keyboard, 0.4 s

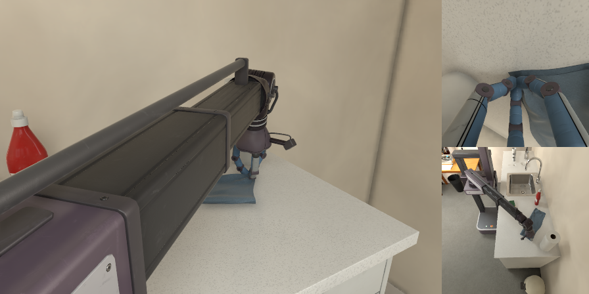R 78 396 817, 1 96 28, -78 18 -60, 0, tips 0 -5 147, 6 5 145, -8 6 147. Camera 1330, 0 37 93, 100 -1 0

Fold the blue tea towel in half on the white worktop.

> z33 thumb 0 -49 20 index 46 26 29 middle -48 28 31
